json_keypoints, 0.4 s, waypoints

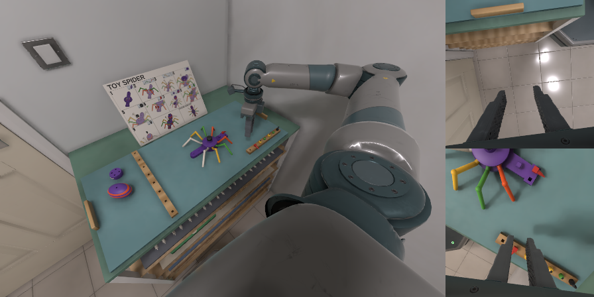R 448 -475 899, -4 -2 -100, 44 -90 1, 23. L 510 363 928, 0 -1 -100, -100 -6 0, 50. Base. Head -39 49. Camera 115 -49 1392, 51 -41 -76, -63 -78 0
{"right": {"points": [452.4, -471.8, 1018.6, 438.4, -455.5, 898.6, 457.5, -494.0, 898.8]}, "left": {"points": [510.4, 363.6, 1047.9, 475.2, 360.8, 928.0, 545.4, 364.8, 927.9]}, "base": [0.0, 0.0, 0.000], "head": [-0.682, 0.855]}

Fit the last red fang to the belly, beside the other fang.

{"right": {"points": [412.9, -487.9, 1002.4, 403.8, -467.6, 882.5, 406.4, -510.5, 882.8]}, "left": {"points": [510.4, 364.9, 1047.7, 475.5, 360.9, 927.6, 545.6, 365.0, 927.7]}, "base": [0.1, 0.0, -0.001], "head": [-0.679, 0.856]}
